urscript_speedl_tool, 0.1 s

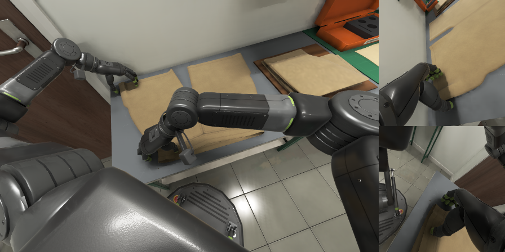R -129 434 140, 0 100 0, -97 0 -24, 78, tips 15 0 125, 21 93 125, 3 93 126, -13 94 122, -27 93 108. L -329 434 460, 0 100 0, -90 0 -44, 78, tips 15 0 124, 21 -93 125, 4 -93 125, -13 -93 122, -28 -94 107. Base. Head 29 52. Camera 452, -7 87 48, 100 8 0

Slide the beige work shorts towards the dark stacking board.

speedl(in_tool([0.003, -0.006, 0.013, 0.00, 0.00, 0.00]), a=5) # right
rq_move(50) # right
set_thumb([0.000, 0.000, 0.000]) # right
set_index([0.000, 0.000, 0.000]) # right
set_middle([0.000, 0.000, 0.000]) # right
set_ring([0.000, 0.000, 0.000]) # right
set_little([0.000, 0.000, 0.000]) # right
speedl(in_tool([-0.004, 0.004, 0.013, 0.00, 0.00, 0.00]), a=5) # left
rq_move(48) # left
set_thumb([0.000, 0.000, 0.000]) # left
set_index([0.000, 0.000, 0.000]) # left
set_middle([0.000, 0.000, 0.000]) # left
set_ring([0.000, 0.000, 0.000]) # left
set_little([0.000, 0.000, 0.000]) # left
set_base([0.000, 0.000, 0.00])
set_head([0.00, 0.00])
